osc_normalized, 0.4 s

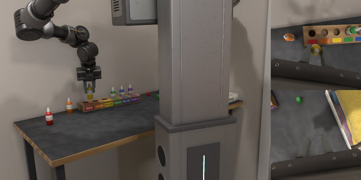R 455 -222 128, 21 1 -98, 7 -100 0, 30. L 528 219 110, 36 -2 -93, -5 -100 0, 27. Base. Camera -845 392 425, 93 -27 -23, -29 -96 -4

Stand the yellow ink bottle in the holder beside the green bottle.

[0.000, 0.000, 0.000, 0.000, 0.000, 0.000, 0.45, 0.233, -0.250, -0.003, 0.005, -0.007, 0.024, 0.58, 0.000, 0.000, 0.000]
